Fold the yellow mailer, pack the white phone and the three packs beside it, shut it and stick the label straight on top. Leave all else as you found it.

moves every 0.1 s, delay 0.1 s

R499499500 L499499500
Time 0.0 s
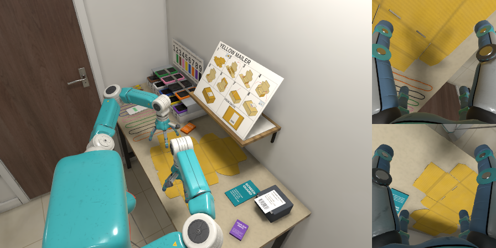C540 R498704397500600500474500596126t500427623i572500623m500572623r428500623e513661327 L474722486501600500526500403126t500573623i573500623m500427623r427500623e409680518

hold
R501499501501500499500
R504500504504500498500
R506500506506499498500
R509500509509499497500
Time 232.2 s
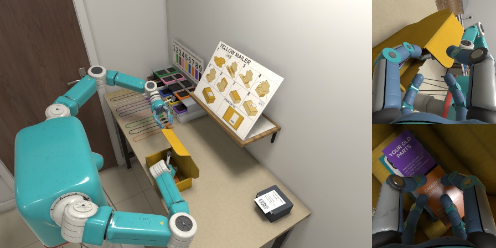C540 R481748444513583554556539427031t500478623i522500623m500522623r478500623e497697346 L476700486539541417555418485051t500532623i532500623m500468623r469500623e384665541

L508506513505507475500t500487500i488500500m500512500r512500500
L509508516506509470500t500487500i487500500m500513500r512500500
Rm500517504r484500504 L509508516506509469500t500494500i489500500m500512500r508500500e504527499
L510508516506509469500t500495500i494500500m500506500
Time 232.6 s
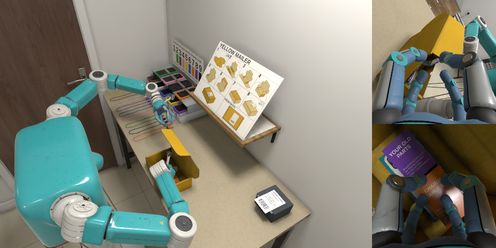C540 R481748444512583554556539427032t500478623i522500623m500523623r478500623e497697346 L479703492543531415521405476023t500517624i519500624m500480624r481500623e384676541

R500510498499500500500r484500503 L510507516506509469500t500498499i498500499m500502499r502500499
Rm500516504 L510509515506509469500t500493497i493500496m500507496r508500496
L510508516506509468500t500499500i498500500m500502500r503500500
L510508515506509469500t500497499i494500498m500506498r505500498
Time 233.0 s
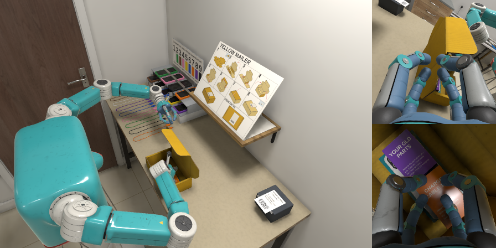C540 R481748444513583554556539427032t500478623i522500623m500523623r478500623e497697346 L483706498543518411473409468011t500512622i513500622m500487622r487500622e389688538

L510509514506508471500t500494497i490500495m500510495r509500496
L509515508507507479500t500501501i501500501m500499501r499500501
Rm500515504 L508522501507505489500
L508526495507504497500t500504502
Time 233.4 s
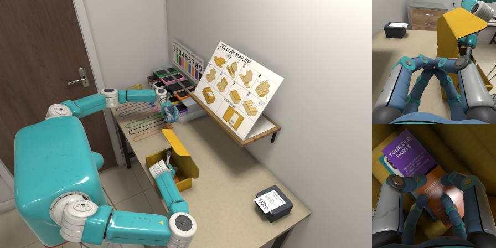C540 R481748444513583554556539427032t500478623i522500623m500523623r477500623e497697346 L487712503537512408440428466006t500510622i509500621m500491621r490500621e398695531

L507530492508503501500
Rr485500504 L507531491508502502500
L504530491507502503500
L493521489505500503500e489504508
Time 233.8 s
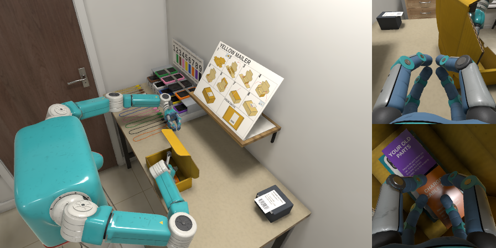C540 R481748444513583554556539427032t500478623i522500623m500523623r477500623e497697346 L489725499533522408438431461012t500513623i513500623m500487623r487500623e405698525

Rm500514505 L480511488503497502500e465503525
L469505488501493501500e449502532
L467501487500490500500
L470499481500492500500
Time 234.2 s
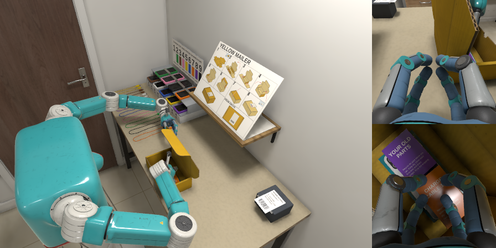C540 R481748444513583554556539427031t500478623i522500623m500523623r477500623e497697346 L481730494539526412443432455012t500513623i513500623m500487623r487500623e386698537

L475498478500496500500
Rm500514504r486500504 L486498484499499500500
L495499493
hold
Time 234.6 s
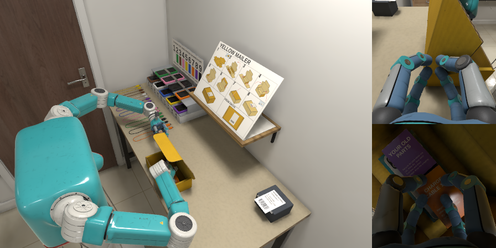C540 R481748444513583554556539427031t500478623i522500623m500522624r477500623e497697346 L472730488545526414445432451012t500512623i513500623m500487623r489500622e377698540

hold
L497502486502498502500t500501500r497500502
L494504474505495503500
Rm500513504r487500504 L499502470508490505500t500502501r496500502
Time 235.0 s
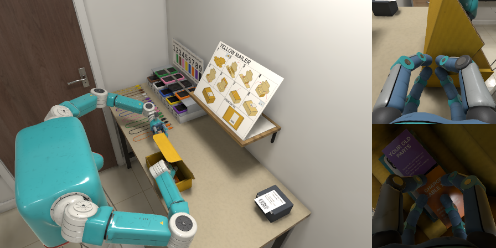C540 R481748444513583554556539427031t500478623i522500623m500523624r477500623e497697346 L471730485546528416448432449010t500511622i513500623m500487623r488500623e376697541

L507498473509484507500t500504502
L512497478507479506500r499500500
L515497481503476504500t500504502r501500499
Rm500513503 L517498486501476501500t500502501i503500501
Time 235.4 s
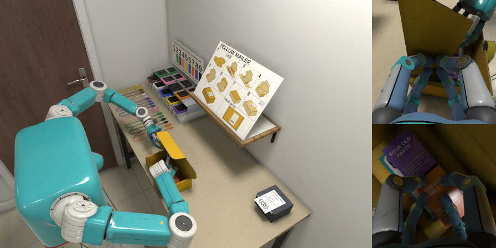C540 R481748444513583554556539427031t500478623i522500623m500523624r477500624e497697346 L474731475563541433468435431013t500514623i510500622m500487623r485500624e381681542

L518498489500477499500t500499500i504500502e538458486
Rr487500503 L519500493500479498500i505500502e535475485
L519501496499482497500
Rm500512503 L513501498499489498500i505500502
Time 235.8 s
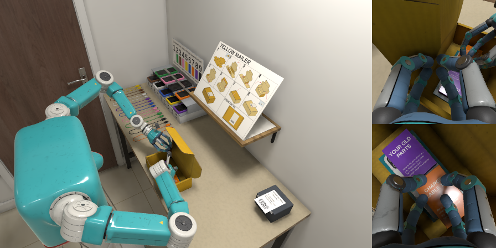C540 R481748444513583554556539427031t500478623i522500623m500523623r478500623e497697346 L482730471581538456490435425013t500514624i511500622m500487623r487500623e394671537

Li505500502
L503499500501499500500
Rr488500503 Li505500503
hold
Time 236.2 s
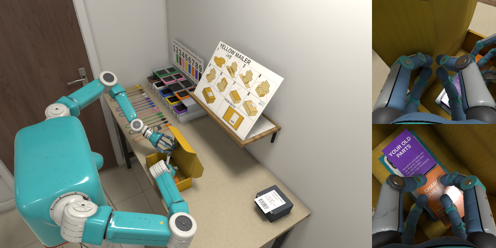C540 R481748444513583554556539427031t500478623i522500623m500523623r477500623e497697346 L484730471584537461494435425013t500513624i512500622m500487623r487500623e396670536

L501499501i505500502
Rr488500504
hold
Rm500511504 L501500500
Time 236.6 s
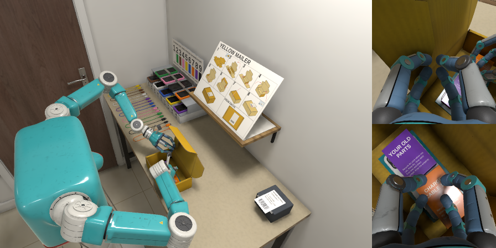C540 R481748444513583554556539427031t500478623i522500623m500523623r477500623e497697346 L484730471584537461494435425013t500513624i514500623m500487623r487500623e396670536

Rr489500504
hold
Li503500501
Rm500511503
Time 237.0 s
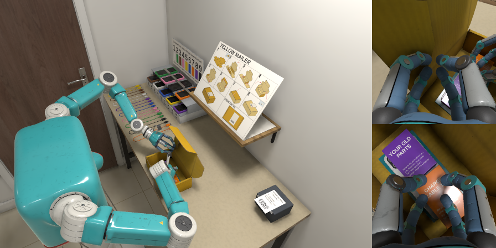C540 R481748444513583554556539427031t500478623i522500623m500523623r478500623e497697346 L484730471584537461494435425013t500513624i514500624m500487623r487500623e396670536

hold
Li502500501
hold
Rr489500503
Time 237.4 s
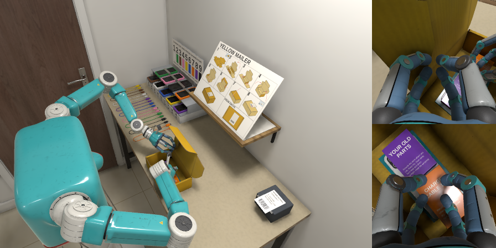C540 R481748444513583554556539427031t500478623i522500623m500523623r478500623e497697346 L484730471584537461494435425013t500513624i514500623m500487623r487500623e396670536

Rm500510503
hold
Li501500501
hold
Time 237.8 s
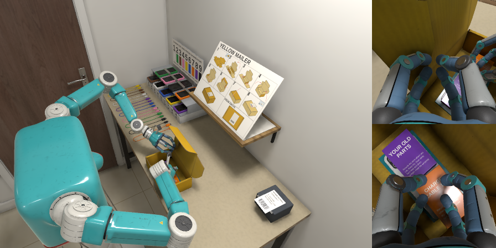C540 R481748444513583554556539427031t500478623i522500623m500523623r477500623e497697346 L484730471584537461494435425013t500513624i514500624m500487623r487500623e396670536

Rr490500503 L505500502
L508500504
L507500503
Li502500500
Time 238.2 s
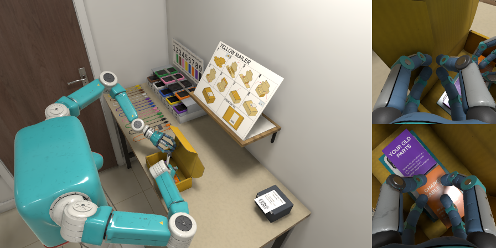C540 R481748444513583554556539427031t500478623i522500623m500523623r478500623e497697346 L486730471584537461494435425013t500513624i513500623m500487623r487500623e397670535

hold
Rm500509503
hold
Li502500501
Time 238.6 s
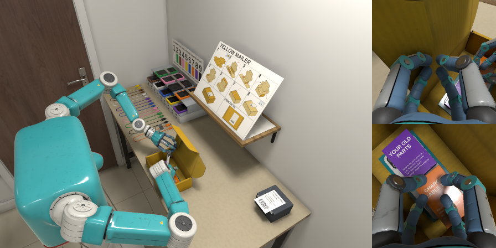C540 R481748444513583554556539427031t500478623i522500623m500523623r478500623e497697346 L486730472584537461494435425013t500513624i513500623m500487623r487500623e397670535

hold
hold
Rr491500503
L499499501500502501500
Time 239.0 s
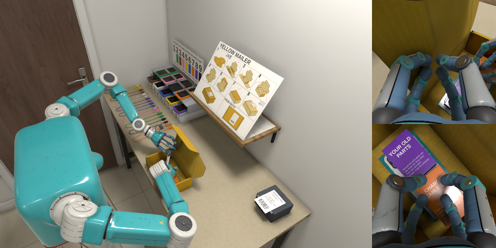C540 R481748444513583554556539427031t500478623i522500623m500523623r478500623e497697346 L486730472584537461494435425013t500513624i513500623m500487623r487500623e397670535

Rm500509502 L486499502501510502500
L474498504501519503500
L473499507501523502500i502500501
Rm500509503 L480501511500524501500
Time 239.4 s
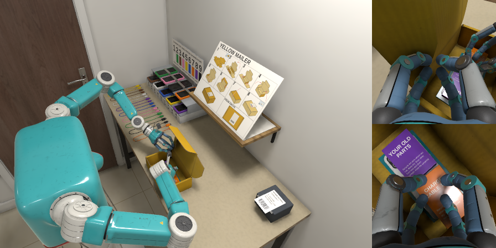C540 R481748444513583554556539427031t500478623i522500623m500522623r478500623e497697346 L479730472575540447483435426013t500513624i513500623m500487623r487500623e386675541

L486502514499525500500e468555506
L490500518498524498500
L494496521493520494500i499500500
L497494526488515491500
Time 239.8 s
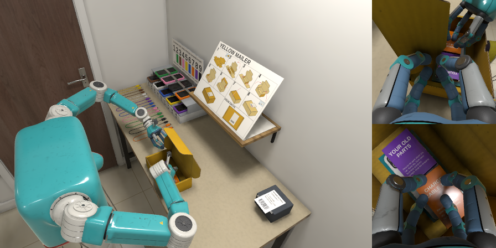C540 R481748444513583554556539427031t500478623i522500623m500522623r478500623e497697346 L473730479554538425458435437013t500513624i515500624m500487623r487500623e376695541

Rm500508503 L497496519490509494500
hold
L501498499
hold
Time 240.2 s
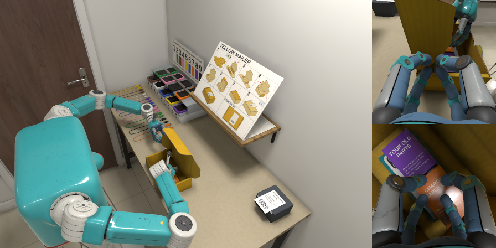C540 R481748444513583554556539427031t500478623i522500623m500522623r478500623e497697346 L472729485547526416447432450013t500513624i513500624m500487623r487500623e375701540

hold
Rm500508504
hold
Rr490500503 L501500500
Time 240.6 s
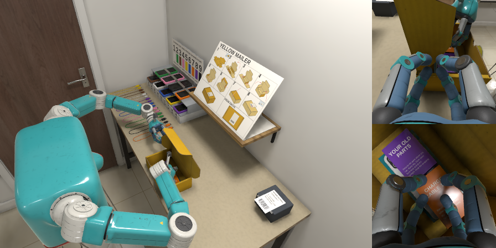C540 R481748444513583554556539427031t500478623i522500623m500522623r478500623e497697346 L472729485547526416448431449013t500513624i513500624m500487623r487500623e375701540

hold
hold
hold
R500500499t500505500i495500500m500497501r502500501 L490498498504494502500t500508500i508500500m500492500r492500500
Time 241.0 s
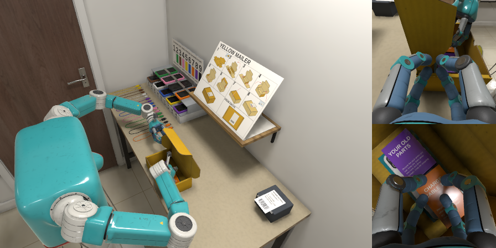C540 R481748444513583554556539427030t500478623i522500623m500521623r478500623e497697346 L472729485547526416448431449013t500513624i513500624m500487623r487500623e375701540

R500491499m500495500r504500500 L479498496508488505500t500509500i509500500m500491500
R500482498501499500500t500505500i495500500m500494500r505500500e504486497 L473497494509485507500r492500500
R500476496502497500500t500505500i495500500m500493499r506500499e504484493 L475496492509485508500
R500482492503496500500t500505500i495500500r506500500e502490486 L483498490507488507500
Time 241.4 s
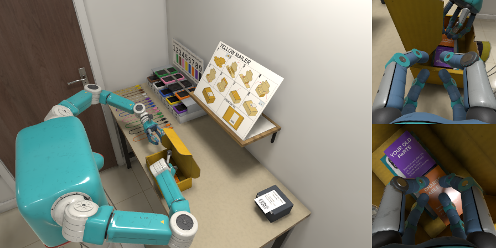C540 R481744443512583554556539427020t500483623i517500623m500517624r482500623e499693345 L464729483558538428462434435029t500522624i521500624m500479623r479500623e365687545

R500488489505496499500t500503499i495500498m500494498r505500498e500496481 L492500489505491505500
R500492487506496499500t500509495i486500493m500485492r514500493e499498478 L497502487504493505500
R501492487506496499500t500503499i496500498m500496498r504500498 L497500487503494504500
R500492487505496499500t500506497i492500496m500492496r509500496 L497499485503495504500
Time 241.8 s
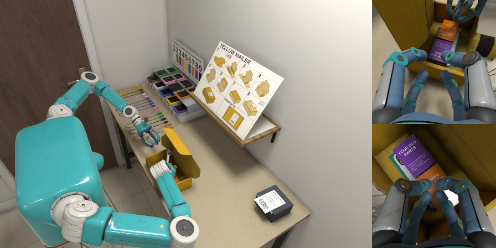C540 R481739439509579560561543434003t500490621i509500620m500507620r491500620e498691336 L461729479563548440477438425030t500522624i522500624m500478623r478500623e371670545

R500491486506495499500t500508496i488500493m500489493r511500494 L497500486503494505500
R502490481508493500500t500507496i489500494m500489494r511500494 L499502485505491507500
R504490475510492500500t500495503i506500503m500507503r494500503 L501504483507490509500
R505490473511491499500i506500504r494500504 L503504482508490510500
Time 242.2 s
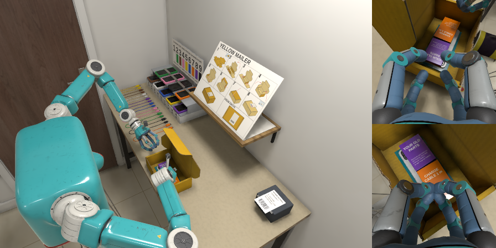C540 R482735432504573569567549444000t500493620i507500620m500506620r493500619e496688322 L460730472565557449489440420031t500522624i522500624m500478623r478500623e390646534

R506492477510491499500m500506503 L504504485507491509500
R508494482507492500500 L506504489506493507500
R510496484506493501500e494476481 L508503491504495506500
R510496485506494501500e495475485 L509502491503496505500
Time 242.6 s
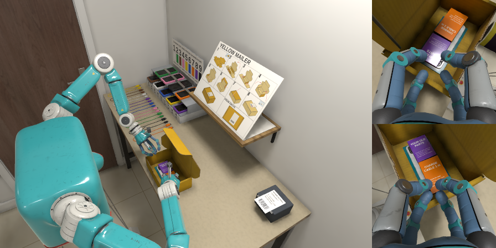C540 R485733423495563577573555460012t500487623i512500623m500513623r487500623e492681310 L462733467562568462506448415031t500522624i522500624m500478623r478500623e405635517

R511496485506494501500e494482486 L509502490503497505500
R512496485506494500500 L509503490503496505500
R514496484507494500500 L511503490503496506500
R515497483507493501500 L512504490503496506500
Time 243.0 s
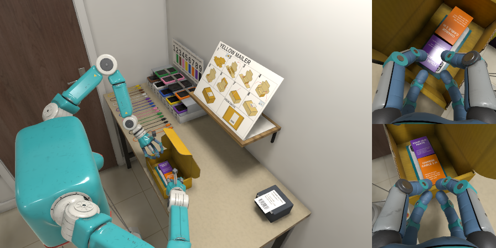C540 R490731417487556582575559471012t500487623i512500623m500513623r487500623e489678303 L467735463559574469515452413031t500522624i522500624m500478623r478500623e412631506

R515497482507492501500 L512504489503496506500
R515496484508491501500 L512504490504496506500
R524496489509489501500 L512506491503496506500
R535497495510486502500 L511510491503497505500
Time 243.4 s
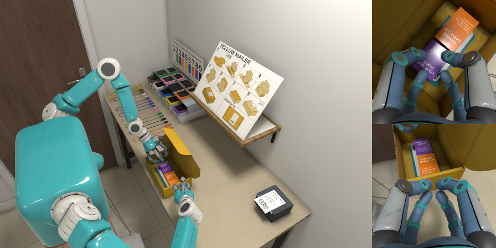C540 R497730410476546586576564487012t500487623i512500623m500513623r487500623e484690298 L472737459554581476524459412031t500522624i522500624m500478623r478500623e418629492

R542498504510486503500 L507513494502498504500
R544499513509487504500 L503514498
R541499519508488503500 L499514500
R535499523506489502500 L499513501
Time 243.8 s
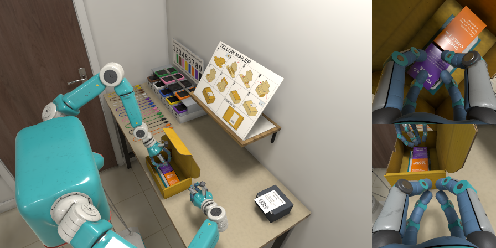C540 R514729413457532584573568512012t500487623i512500623m500513623r487500623e490702317 L475743457550584479528462412031t500522624i522500624m500478623r478500623e423633487

R527500526504491502500 L499511500
R515500531502494501500 L499510500
R506500534501496500500 L499509500
R502500534500497500500 L499508499
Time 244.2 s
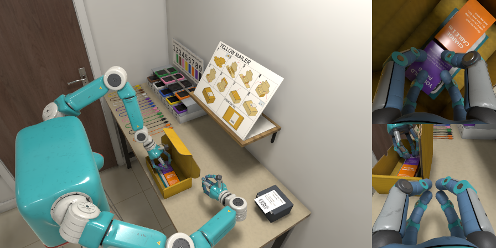C540 R524729425446525580569568525012t500487623i512500623m500513623r487500623e495703342 L475749457550584479528461412030t500522624i522500624m500479623r478500623e425637488

R501500527499498500500 L498508499
R501499514 Lm500496502
Lr496500503
Lm500493503r494500503
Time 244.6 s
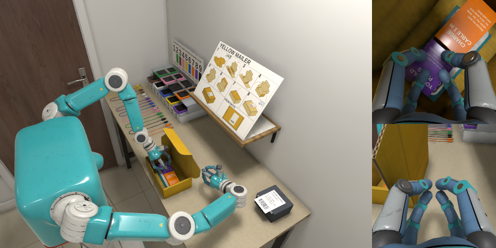C540 R524729434443526578568568527012t500487623i512500623m500513623r487500623e495702352 L475749457551584479528461412026t500522624i522500624m500483621r482500621e425638488

Lm500492504r493500504
Lm500491504r492500504
Lm500490504r491500504
R502500500 Lm500489504r490500504
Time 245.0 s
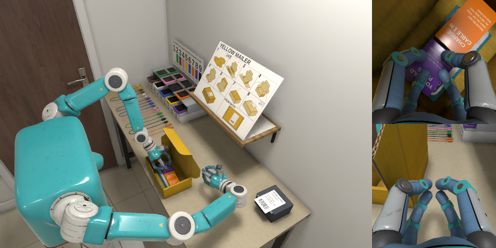C540 R524729434444526578568568526012t500487623i512500623m500513623r487500623e495702351 L475749457551584479528461412026t500522624i522500624m500483621r482500621e425638488

Lm500488504r489500504
Lm500487505r488500505
Lm500486505r487500505
Lm500485505
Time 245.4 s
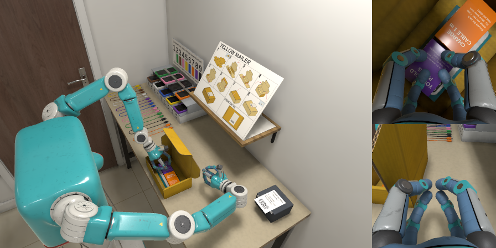C540 R524729434444526578568568526012t500487623i512500623m500513623r487500623e495702352 L475749457551584479528461412026t500522624i522500624m500483621r482500621e425638488

R499499499 Lm500484505r486500505
R492499493500502500500 Lm500483505r485500505
R482500487500503500500 Lm500482505r484500505
R475499482500505500500 Lm500481505r483500505
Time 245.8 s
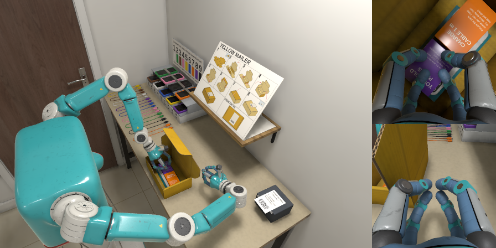C540 R522730432445526579569568525012t500487623i512500623m500513623r487500623e495704343 L475749457551584479528461412026t500522624i522500624m500483622r482500622e425638488

R473498481500508500500 Lm500480505r482500505
R470498483500507500500e489504449 Lm500479505r481500505
R468499488501505500500e489501460 Lm500479505r481500505
R469500498499504500500 Lm500479505r481500505
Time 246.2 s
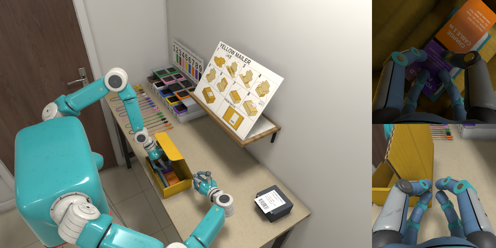C540 R510730425453527584571568518012t500487623i512500623m500513623r488500623e490706321 L475749457551584479528461412028t500522624i522500624m500481622r481500622e425638488

R469500507496504499500 Lm500479505r480500505
R474500515493509497500 Lm500479505
R481498521490515496500r498500500 Lm500479505
R489496523491519497500t500496502r499500500 Lm500479505r480500505
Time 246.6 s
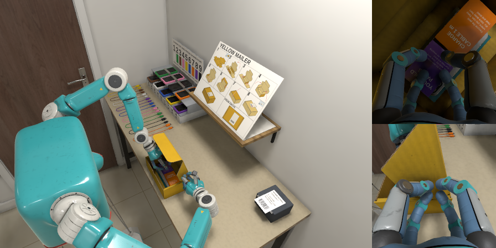C540 R500730428464534587575567504009t500490622i512500623m500513623r488500623e491700315 L475749457551583479528461412029t500522624i522500624m500479622r479500623e425638488

R494497522495521499500t500496502 Lm500479505
R496497521498519499500t500496502i504500501 Lm500478505
R499496518500515500500t500499501i505500502 Lr480500505
R500497515501511501500t500501500
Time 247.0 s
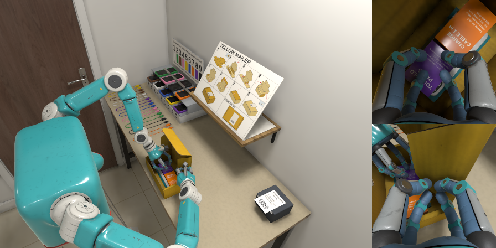C540 R497730436490541591573564478013t500486624i509500621m500513623r487500623e497681321 L475749457551583479528461412030t500522624i522500624m500479623r479500623e425638488

R502498512501509500500i506500503 Lm500478505r479500505
R505499510500510499500t500501499i506500503
R508501513501513499500i506500503 L497509500r480500504
R509502517503515499500i506500503
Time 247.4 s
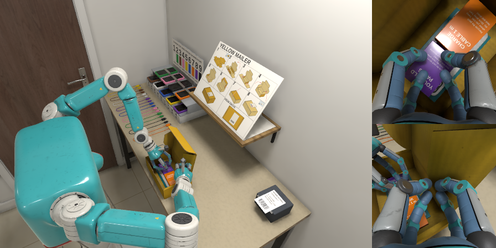C540 R499729440504540592569565469012t500487623i511500622m500513623r487500623e499663336 L475749457551583479528461412030t500522624i522500624m500478623r478500623e425637488

R508502514502511499500
Ri506500502
Lm500478505r479500504
hold
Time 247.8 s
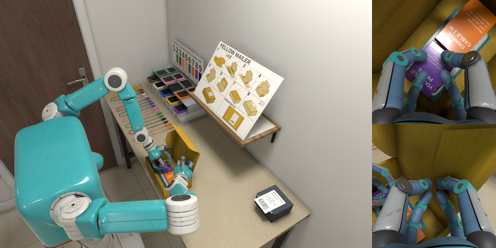C540 R501730444516537591565566462012t500487623i513500624m500513623r487500623e499661342 L475749457551583479528461412031t500522624i522500624m500478623r478500623e425637488

R501500501
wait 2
Ri503500501
Lm500477504
hold
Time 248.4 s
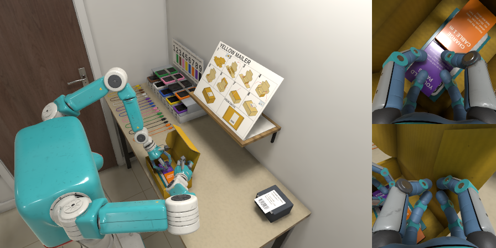C540 R501730444516537591565566462012t500487623i514500623m500513623r487500623e499661342 L475749457551583479528461412031t500522624i522500624m500478623r479500623e425637488

hold
Ri502500501
hold
Lr478500503
hold
R500499500500499500500
R495499490498492500500i501500501 Lr479500504
R487499478496483501500
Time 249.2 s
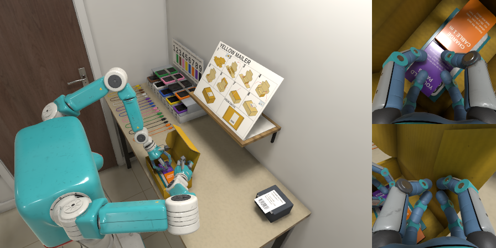C540 R500730444514537592566565463012t500487623i514500623m500513623r487500623e499662340 L475749457551583479528461412031t500522624i522500624m500478623r477500623e425637488

R485499479498481502500
R495500485498487500500
R506503491497493498500
R506501493499493498500i500500499e486562469 Lr480500505
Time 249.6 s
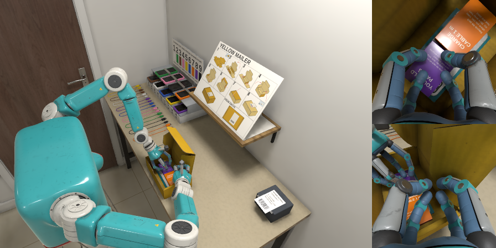C540 R496730436494541591572565475012t500487623i514500624m500513623r487500623e497679321 L475749457551583479528461412031t500522624i522500624m500478623r477500623e425637488

R504500491500492500500e487548479
R501497492501490501500 Lr481500505
R504498492501486500500
R508498488503481501500
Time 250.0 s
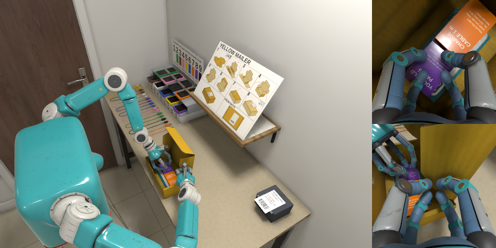C540 R497730433482542589575564485012t500487623i513500623m500513623r487500623e492696315 L475748457551583479527461412031t500522624i522500624m500478623r477500623e425637488

R515497484509481503500i500500501
R520495482514484505500
R515496487511491504500i499500500
R507498495 Lm500478505r481500505
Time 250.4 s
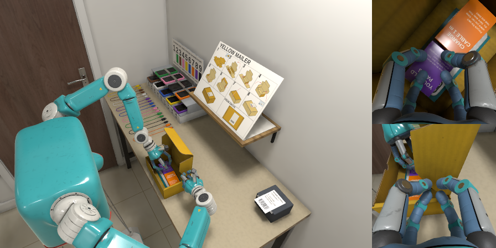C540 R504729426459527587572568513012t500487623i514500624m500513623r487500623e488708317 L475748457551583479527461412031t500522624i522500624m500478623r477500623e425637488

hold
Lr482500505
hold
hold
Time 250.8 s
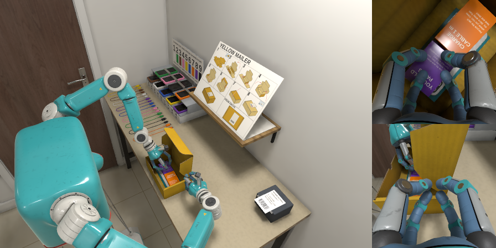C540 R504728425458526587572568515012t500487623i513500623m500513623r487500623e488709317 L475748457551583479527461412031t500522624i522500624m500478623r477500623e425637488

R500499501
R500500501
R500500501 Lm500478504
hold
